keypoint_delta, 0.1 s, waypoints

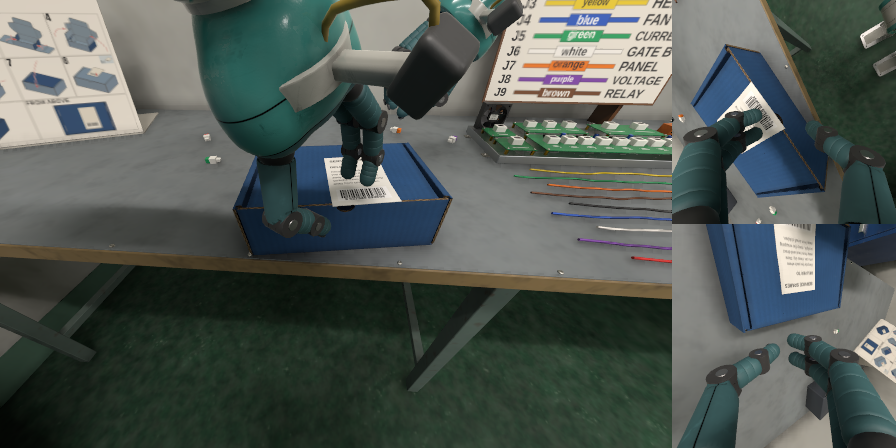R 96 89 372, -61 79 -4, -79 -61 -6, 8, tips 0 -13 146, 12 12 147, -12 12 147. L 3 120 174, 24 91 33, -54 41 -73, 48, tips 0 33 145, 12 -32 147, -12 -32 147. Base. Head 0 42. Camera 1023, 0 67 74, 100 0 0

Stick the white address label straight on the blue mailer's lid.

R499500500504503500497497500t500500500i500501500m500500500 L519512509499502500502497506t500501500i500499500m500499500 B500500500 E505500
